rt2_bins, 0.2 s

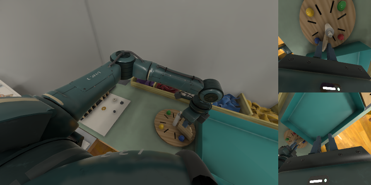R 360 -357 1101, -1 1 -100, -51 -86 0, 24. L 401 -70 922, 0 0 -100, 86 -51 0, 15. Base. Head 26 43. Camera 104 36 1329, 66 32 -68, 44 -90 0

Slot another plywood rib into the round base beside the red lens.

0 128 128 128 128 128 128 199 128 128 138 128 128 128 219 128 128 128 128 128
